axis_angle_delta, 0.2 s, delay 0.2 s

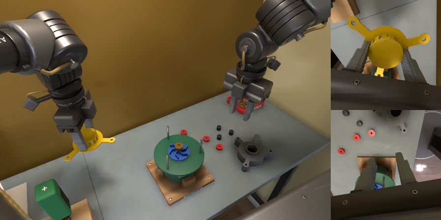R 412 -141 1020, 0 0 -100, -95 -30 0, 35. L 516 282 1020, 0 0 -100, 90 -44 0, 55. Camera 70 231 1432, 71 -29 -65, -41 -91 -4

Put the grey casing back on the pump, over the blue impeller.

right position: -1.2 -8.5 -4.9; rotation: -0.04 0.01 1.00 10.7
left position: 0.0 0.0 0.0; rotation: 0.96 -0.23 0.14 0.1; gripper: 4.5
